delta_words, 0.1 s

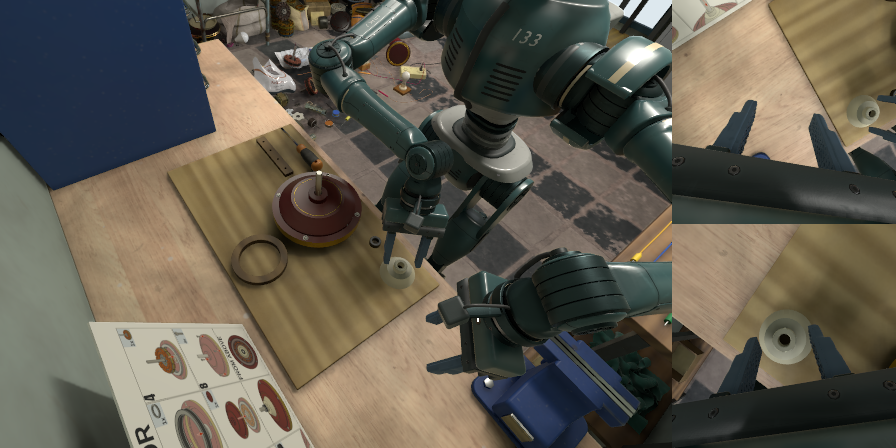R 179 599 340, -4 92 -39, -100 0 10, 52. L 178 481 142, -33 94 5, 13 0 99, 58. Base. Camera 667, 6 82 57, 100 -8 0

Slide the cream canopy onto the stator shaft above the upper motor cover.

R left 1 down 2 L right 0 B500500500
